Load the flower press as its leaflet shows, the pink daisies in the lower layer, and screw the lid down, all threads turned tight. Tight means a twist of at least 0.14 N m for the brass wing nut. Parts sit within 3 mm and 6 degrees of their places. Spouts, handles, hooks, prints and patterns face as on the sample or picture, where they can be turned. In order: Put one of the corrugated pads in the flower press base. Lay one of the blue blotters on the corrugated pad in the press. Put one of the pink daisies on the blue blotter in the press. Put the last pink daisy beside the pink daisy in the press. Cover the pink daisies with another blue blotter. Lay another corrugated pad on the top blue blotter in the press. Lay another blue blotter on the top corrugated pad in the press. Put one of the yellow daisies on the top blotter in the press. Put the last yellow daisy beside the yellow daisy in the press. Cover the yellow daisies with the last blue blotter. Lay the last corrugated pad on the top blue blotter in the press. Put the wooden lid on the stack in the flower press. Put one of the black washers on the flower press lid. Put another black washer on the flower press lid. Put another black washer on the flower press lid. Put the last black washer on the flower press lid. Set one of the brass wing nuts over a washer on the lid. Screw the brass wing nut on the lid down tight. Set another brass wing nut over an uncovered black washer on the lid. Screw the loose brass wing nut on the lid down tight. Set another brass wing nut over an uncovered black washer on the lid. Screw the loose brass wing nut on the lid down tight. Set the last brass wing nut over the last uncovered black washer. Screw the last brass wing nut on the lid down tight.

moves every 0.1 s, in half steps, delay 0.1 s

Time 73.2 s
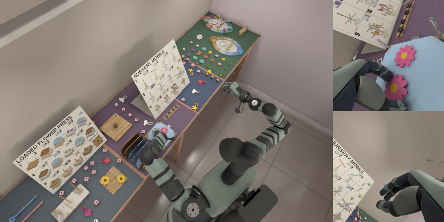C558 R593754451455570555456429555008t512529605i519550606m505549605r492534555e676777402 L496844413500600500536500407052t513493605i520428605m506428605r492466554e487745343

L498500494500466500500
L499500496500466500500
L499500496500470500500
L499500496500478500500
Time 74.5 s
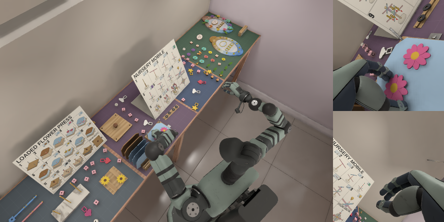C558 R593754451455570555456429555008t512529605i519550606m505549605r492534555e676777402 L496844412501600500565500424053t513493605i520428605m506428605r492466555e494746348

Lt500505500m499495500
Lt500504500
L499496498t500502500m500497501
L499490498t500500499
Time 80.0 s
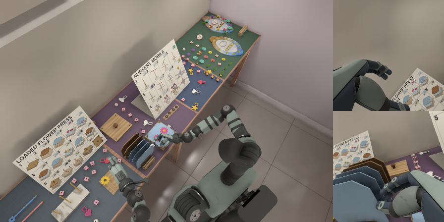C558 R494823393426534442439501579011t512527605i519551606m505551605r492534555e603782430 L447756334456571555546570446063t513498605i520423605m505423605r492466555e479777242

R494504495503490503500
R491504492503488503500
R488506487503490503500
R487506483
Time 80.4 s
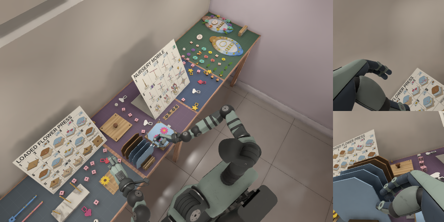C558 R492824392430534437433498574011t512527605i519551606m505551605r492534555e602783429 L447756334456571555546570446063t513498605i520423605m505423605r492466555e479777242

R489506484
R495504489
hold
hold
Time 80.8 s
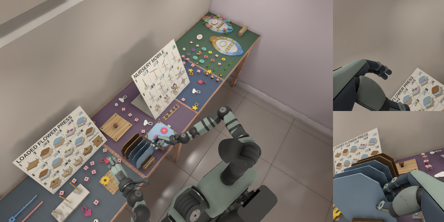C558 R490825389431534437432497573011t512527605i519551606m505551605r492534555e598784428 L447756334456571555546570446063t513498605i520423605m505423605r492466555e479777242

R502498499
R502498499500498500500
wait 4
Rt501506500i500495500m500496500
Rt501507500i500493500m500495500
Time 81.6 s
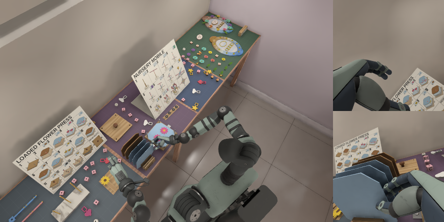C558 R490825389431534436431498573011t512527605i519551606m505551605r492534555e598784428 L447756334456571555546570446063t513498605i520423605m505423605r492466555e479777242

Rt500507500i500493500m500495500
Rt500506499i500494499m500494499
R502492499t500503499i500497499m500499499
R502480499t501510496i499494498m500497498r500500499
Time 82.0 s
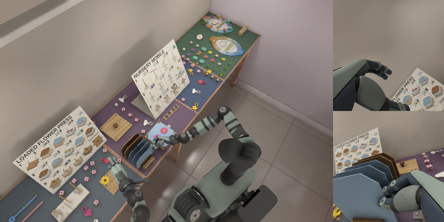C558 R490825389431534436431498573000t512533605i520545606m505546606r492534555e598784428 L447756334456571555546570446063t513498605i520423605m505423605r492466555e479777242

R505460503t502517492i498492496m500494496r500500497
R509438508t503521490i497489495m499491495
R518422518t503520491m499492496e535452513 L504498499
R531412535t503519492r500500498e552444514
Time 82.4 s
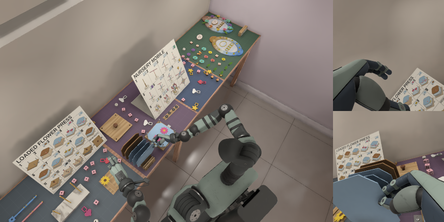C558 R490817389431534436431498573000t513535604i520544606m505545605r492534553e600779430 L447756334456571555546570446063t513498605i520423605m505423605r492466555e479777242

R541410547r500500498
R546408551r500500498
R545416549498502499500
R542430544491504498500r500500498
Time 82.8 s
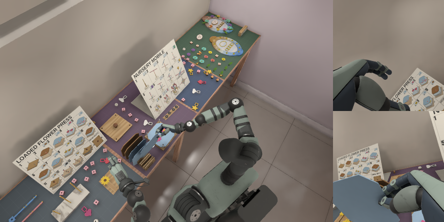C558 R498799398431534436432498573000t512535604i520544606m505545605r492534551e612766432 L448756334456571555546570446063t513498605i520423605m505423605r492466555e479777242

R538454537483510499500
R535484527474518497500
R531506522465526494500i497489495r500501498
R529522514460528493500
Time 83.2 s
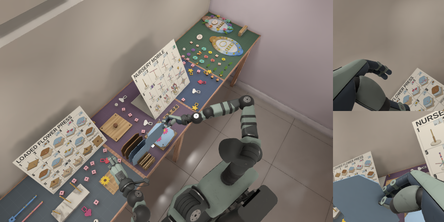C558 R506788406426528438437508578000t512535604i520544606m505545605r492534549e624760431 L448756334456571555546570446063t513498605i520423605m505423605r492466555e479777242

R528532511458530493500
R528534511456532492500
R528532509456532492500r500501500
R528532509457532494500
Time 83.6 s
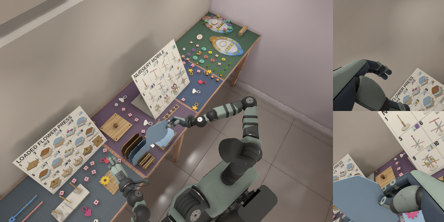C558 R511794410415514449456536583000t512535604i521543605m505546605r492535547e628762431 L448756334456571555546570446063t513498605i520423605m505423605r492466555e479777242

R528532509457532494500
R525532507456532492500e500506500
R521532507456530492500
R518532505457530494500
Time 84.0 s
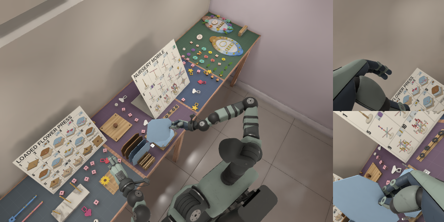C558 R516801412406505467478563574000t512535604i521543605m505546605r492536547e629764431 L448756334456571555546570446063t513498605i520423605m505423605r492466555e479777242

R516532504457532494500
R513534501456532492500
R508536498456532492500
R506538498456532492500
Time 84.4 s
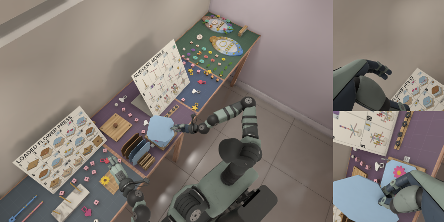C558 R519807414401502486494583556000t512535604i521543605m505546605r492536547e626763431 L448756334456571555546570446063t513498605i520423605m505423605r492466555e479777242

R503538497457532494500
R503538497455532494500
R503538495454532492500
R501536496456530492500e469508501
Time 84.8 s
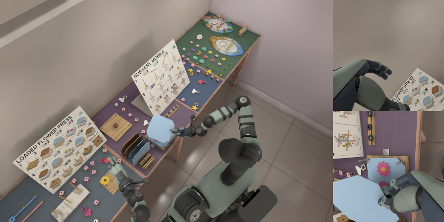C558 R519817414401507510509597522000t512535604i521543605m505546605r492536547e618762432 L447756334456571555546570446063t513498605i520423605m505423605r492466555e479777242

R501532498463528494500
R501524498472520496500t504519492i496489495
R501512498482512497500
R502504499
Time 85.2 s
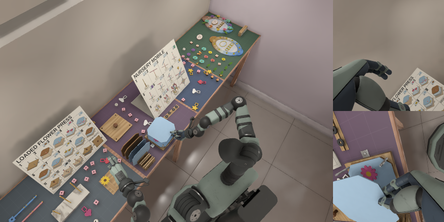C558 R519824414405516525515599492000t512535604i520543605m505546605r492536547e613764432 L447756334456571555546570446063t513498605i520423605m505423605r492466555e479777242

hold
hold
hold
R502500499498502499500
R502500499495502497500
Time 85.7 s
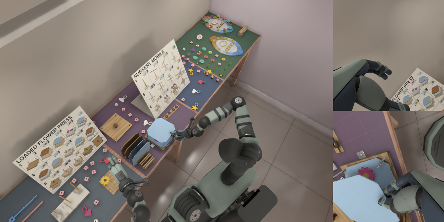C558 R519825414405518527516598489000t512535604i519544605m505545605r492536547e612763432 L447756334456571555546570446063t513498605i520423605m505423605r492466555e479777242

R502502499493504496500
R502504499490506495500
R500510500490506495500
R500518500493504496500
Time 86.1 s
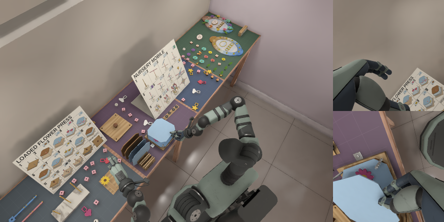C558 R519826414407523529518597483000t512535604i519544605m505545605r492536547e611763431 L447756334456571555546570446063t513498605i520423605m505423605r492466555e479777242

R502528499495502497500
R502534499
R502534499
R502532499
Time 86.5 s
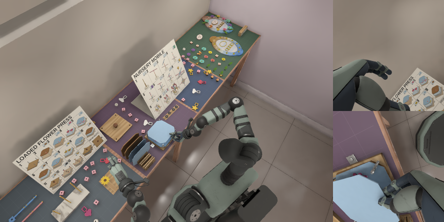C558 R519831414408526530520596479000t512535604i519544605m505545605r492536547e609765431 L447756334456571555546570446063t513498605i520423605m505423605r492466555e479777242

R502524499
R502514499
hold
hold
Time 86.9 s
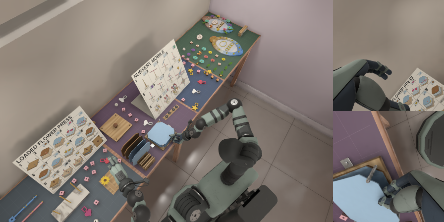C558 R519837414408526530520596479000t512535604i519544605m505545605r492536547e609769432 L447756334456571555546570446063t513498605i520423605m505423605r492466555e479777242

hold
R502500501t502510496i499494498m500496498
Rt500501500i500499500m500499500
Rt500499500i500501500m500501500
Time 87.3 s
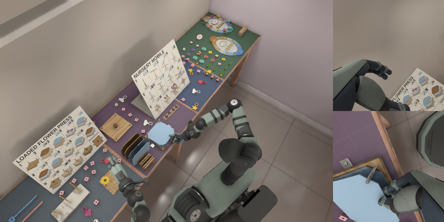C558 R518837414408526530520596479000t512535604i519544606m505545605r492536547e609769432 L447756334456571555546570446063t513498605i520423605m505423605r492466555e479777242

hold
Rt500500499i500501499m500501499
Rt500499500m500501500
Rt500497500i500504500m500504500
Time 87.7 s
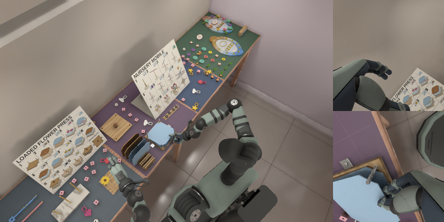C558 R519837414408526530520596479001t512533605i519546606m505547605r492536547e609769432 L447756334456571555546570446063t513498605i520423605m505423605r492466555e479777242

Rt500496500i499503500
Ri500503500m500502500r500499502
Rr500499504
R503498497t501500500i501501500m500499500r500498505
